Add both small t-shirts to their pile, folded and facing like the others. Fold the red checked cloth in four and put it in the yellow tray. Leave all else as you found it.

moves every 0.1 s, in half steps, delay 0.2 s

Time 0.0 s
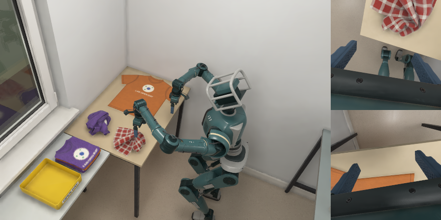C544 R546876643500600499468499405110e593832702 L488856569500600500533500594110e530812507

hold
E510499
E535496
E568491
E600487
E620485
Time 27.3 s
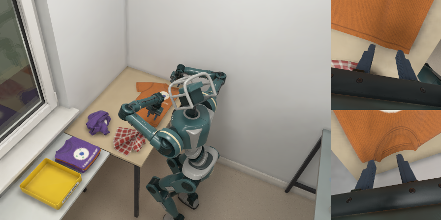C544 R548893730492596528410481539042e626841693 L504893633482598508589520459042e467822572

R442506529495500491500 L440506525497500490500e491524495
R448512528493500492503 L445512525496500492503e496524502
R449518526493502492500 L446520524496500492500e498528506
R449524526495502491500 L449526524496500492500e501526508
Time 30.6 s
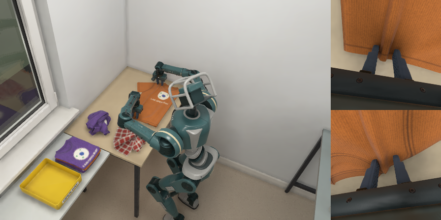C544 R520909744507598516409499542028e582846698 L476909646500600500591500459028e465840573

R506508499498500499495 L504506498500500500496
R508508499 L505506496
R507508498501500498494 L505508496498500499494
R507508498 L505508496
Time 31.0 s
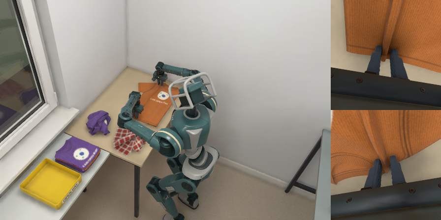C544 R521909744507599516409500542018e583846699 L477909646500600500591500458018e464840573

R506510499498500499494 L505506496498500499494
R510508497498500499494 L508506496498500499494
R512508497 L509508495
L508508496
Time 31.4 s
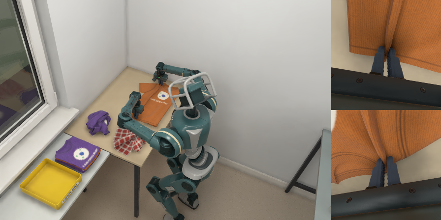C544 R522909743507598516409500542005e584846699 L477909645500600500591500458005e464840572

hold
L503506500
R504510501
hold
hold
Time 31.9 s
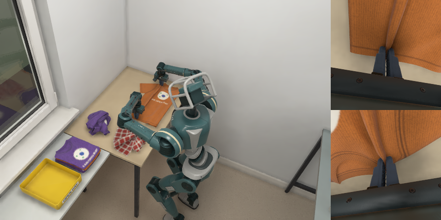C544 R523909743507598516409499542005e586846699 L479909645500600500591500458005e464840572

R507500498 L505496496
R512490497 L506486495
R512478497 L509476495499500502500
R514470495 L511470493
R516468492500502497500 L515468491
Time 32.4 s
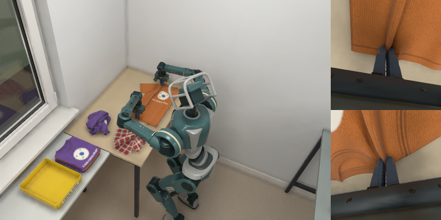C544 R524908742507598516409500542004e587846699 L479908644500600500591499458004e464839572

R519464492 L517464491500500497500
R521460489500500497500 L521460489
R525456487501500496500 L524456488498500496500
R529454485 L530454488
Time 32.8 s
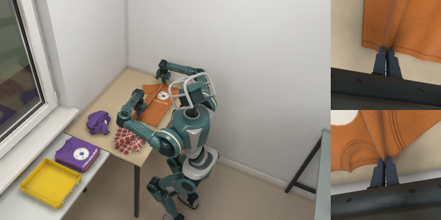C544 R528900741509598516409501542004e591843699 L483900642501600499591499458004e463835571

R531454486500500497500 L532454485497500498500e502466494
R534454486499500494500 L535452484498500496500e502468494
R535456484 L535456484
R533458483501502496500 L533460483498500496500
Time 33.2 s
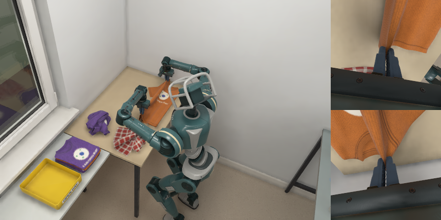C544 R535890738511598517409503542004e598840699 L490889639503600498591497458004e463830569

R533462483501502496500 L535460484
R532466485499500494500 L535464484498500496500
R535468484499500494500 L535466484498500496500
R536468483499500494500 L535470484498500496500
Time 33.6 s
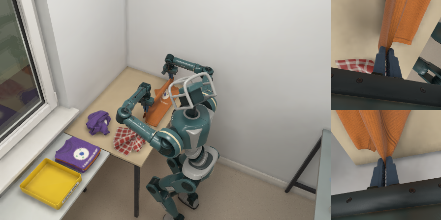C544 R542881734515597517410506543004e604837699 L497880636505600497591494458004e463825568

R536468483499500494500 L536470483498500496500
R536470483499502494500 L539470482496500495500
R536472483499502494500 L538472484e507480501
R539474482499500494500 L539474482498500496500e507480501
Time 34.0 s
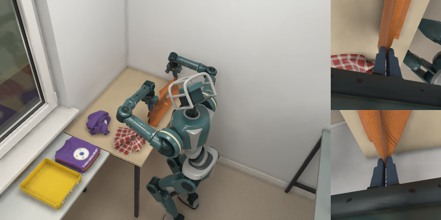C544 R549875731518597517410509542004e610836698 L504875633508600496591491458004e464822568

R540474481501500496500 L540474481498500496500
R540476481502500494500e531486489 L542476482498500496500
R536480483499500494500e530476488 L538480484498500496500
R524488488 L524488488
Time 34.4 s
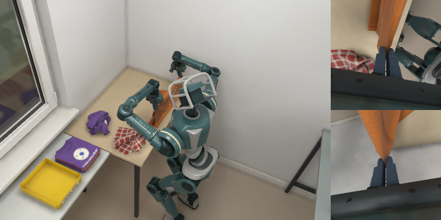C544 R559868726522596518411512543004e616836696 L514868628511599495590488459004e466818568

hold
hold
hold
hold
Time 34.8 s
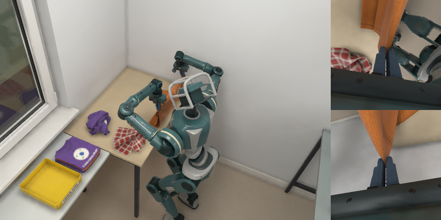C544 R563866724523596517411514543004e620833694 L518866626512599494590487459004e467816569

hold
hold
hold
hold
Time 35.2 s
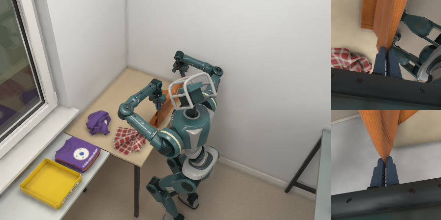C544 R563866725524596517411514543004e620833694 L518866626512599494590486459004e467816569

hold
hold
hold
hold
